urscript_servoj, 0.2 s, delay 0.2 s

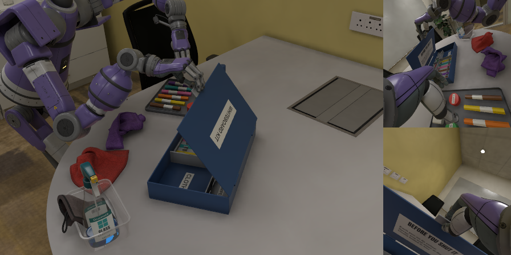R joints 59 20 -18 119 -1 -67 26, 633 -155 287, 67 1 -74, 74 2 67, 0, tips 16 40 124, 19 53 125, 5 54 125, -12 54 121. L joints 133 71 -113 122 98 -44 -15, 441 183 182, 0 0 -100, -50 87 0, 73, tips 15 -3 125, 21 -91 125, 4 -91 125, -12 -92 122. Torso joints 398. Base. Camera 965 -1147 847, -28 78 -56, 95 31 -4
servoj([1.0326, 0.3425, -0.3180, 2.0710, -0.0092, -1.1668, 0.4574]) # right
rq_move(255) # right
set_thumb([0.016, 0.040, 0.124]) # right
set_index([0.019, 0.053, 0.125]) # right
set_middle([0.005, 0.054, 0.125]) # right
set_ring([-0.012, 0.054, 0.121]) # right
servoj([2.3153, 1.2430, -1.9645, 2.1259, 1.7085, -0.7595, -0.2563]) # left
rq_move(62) # left
set_thumb([0.015, -0.003, 0.125]) # left
set_index([0.021, -0.091, 0.125]) # left
set_middle([0.004, -0.091, 0.125]) # left
set_ring([-0.012, -0.092, 0.122]) # left
set_torso([0.398])
set_base([0.000, 0.000, 0.0000])

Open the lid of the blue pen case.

servoj([0.9026, 0.3447, -0.3169, 2.2505, -0.0947, -1.1990, 0.4860]) # right
set_thumb([0.021, 0.064, 0.113]) # right
set_index([0.019, 0.042, 0.121]) # right
set_middle([0.005, 0.046, 0.121]) # right
set_ring([-0.011, 0.046, 0.118]) # right
servoj([2.3159, 1.2445, -1.9650, 2.1280, 1.7060, -0.7596, -0.2551]) # left
set_index([0.021, -0.090, 0.125]) # left
set_base([0.000, 0.000, -0.0005])
